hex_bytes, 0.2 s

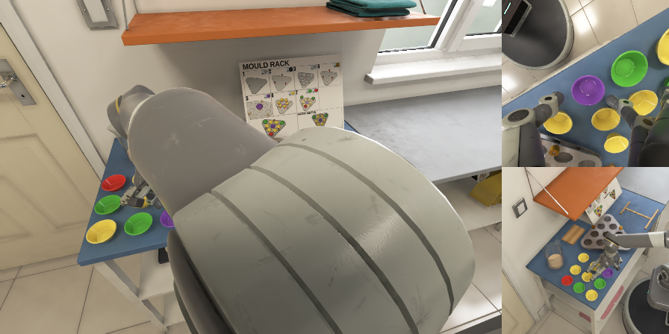R -204 483 372, -3 100 2, -95 -3 30, 76, tips 0 -51 176, 30 124 157, 0 49 178, -30 125 157. Base. Head -31 42. Camera 1300, 0 67 74, 100 0 0

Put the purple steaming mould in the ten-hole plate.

81F8097F98008008007F8800800800800800800800800800800800800800800800800800
